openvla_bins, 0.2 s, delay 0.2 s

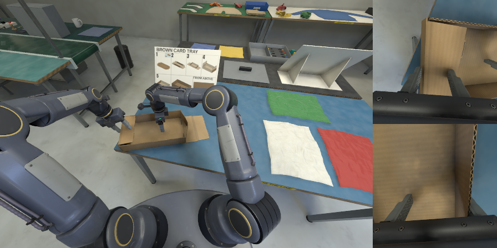R -142 -3 780, -1 62 79, -17 -78 61, 88. L -321 24 685, 25 57 78, 96 -28 -11, 51. Base. Camera 625, 0 -62 -78

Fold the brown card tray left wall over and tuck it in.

128 128 128 128 128 128 203 128 130 131 126 124 131 111 128 128 128
